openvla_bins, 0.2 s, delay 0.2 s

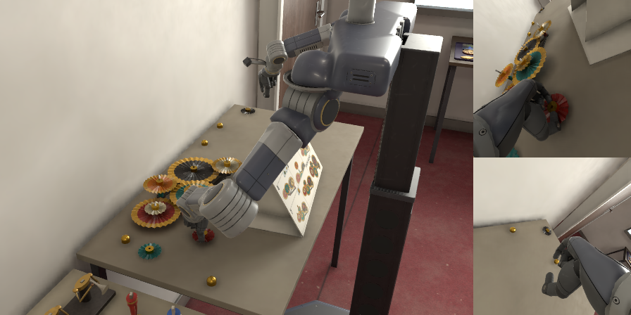R 108 -246 1875, 0 87 50, -16 -49 85, 19, tips 17 23 106, 17 71 108, 6 44 74, -10 40 66, -22 39 60. L -105 238 1441, 0 87 50, 6 50 -86, 9, tips 18 -30 106, 18 -64 108, 6 -44 66, -10 -40 59, -21 -40 53. Base. Camera 1735, 0 -86 -50

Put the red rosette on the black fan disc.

128 128 128 128 128 128 52 128 128 128 128 128 128 128 128 128 128 128 128 128 128 128 125 98 132 127 124 126 0 128 128 128 128 128 128 128 127 128 127 127 128 128 128 128 128 128 128
